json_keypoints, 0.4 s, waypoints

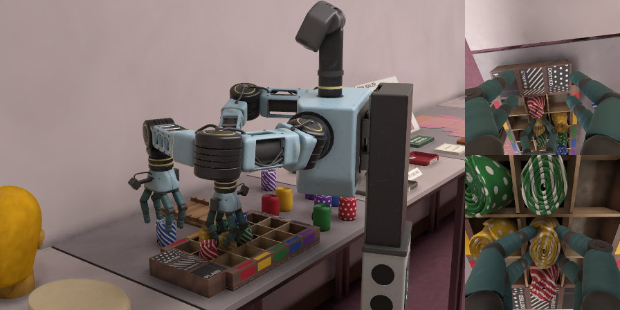R 306 108 889, 0 0 -100, -93 36 0, 19, tips 19 -14 132, 19 21 132, -19 18 132, -19 -16 132. L 404 283 990, 0 0 -100, 88 -47 0, 66, tips 19 41 131, 19 -41 131, -19 -41 131, -19 41 131. Base. Camera -239 1597 1536, 32 -91 -25, -94 -33 -2
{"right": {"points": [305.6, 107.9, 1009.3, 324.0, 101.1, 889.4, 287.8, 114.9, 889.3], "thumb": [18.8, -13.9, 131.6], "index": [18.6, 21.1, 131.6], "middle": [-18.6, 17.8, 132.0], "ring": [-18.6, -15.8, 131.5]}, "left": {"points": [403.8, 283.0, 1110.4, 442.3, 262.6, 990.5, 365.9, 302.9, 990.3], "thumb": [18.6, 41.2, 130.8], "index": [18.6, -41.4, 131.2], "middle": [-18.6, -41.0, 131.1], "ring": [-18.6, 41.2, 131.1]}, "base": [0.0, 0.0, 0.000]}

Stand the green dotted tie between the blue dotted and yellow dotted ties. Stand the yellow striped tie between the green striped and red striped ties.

{"right": {"points": [305.3, 107.9, 1010.6, 340.9, 94.5, 890.7, 270.3, 121.4, 890.5], "thumb": [18.8, -38.6, 131.1], "index": [18.6, 39.1, 131.1], "middle": [-18.6, 39.1, 131.5], "ring": [-18.6, -38.3, 131.2]}, "left": {"points": [420.4, 247.6, 1098.9, 459.1, 227.7, 979.0, 382.1, 266.9, 978.8], "thumb": [18.6, 42.0, 131.3], "index": [18.6, -41.3, 130.6], "middle": [-18.6, -41.4, 131.1], "ring": [-18.6, 41.4, 131.5]}, "base": [0.1, 0.0, 0.000]}
